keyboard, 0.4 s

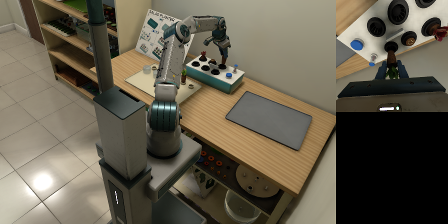R 362 737 1384, 36 91 19, -44 -1 90, 29. Base. Camera 906, 2 66 75, 100 -4 0

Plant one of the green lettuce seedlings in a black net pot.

> a2 f28 s1 i1 x7
